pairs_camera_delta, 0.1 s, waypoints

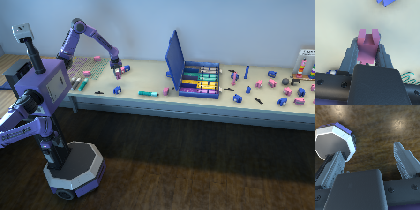R -545 255 1362, 5 76 65, -18 64 -74, 94. L -338 -265 2158, 5 76 64, -96 21 -17, 34. Base. Camera 1298, -5 -76 -65

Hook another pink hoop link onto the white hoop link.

R: position x=+0 y=+0 z=+0 rotation rx=-0.1 ry=+0.0 rz=+0.0 | L: position x=-40 y=-63 z=+78 rotation rx=+1.6 ry=+15.3 rz=+13.4 grip=-34 | base forward=+0 left=+0 turn_left=+0.0
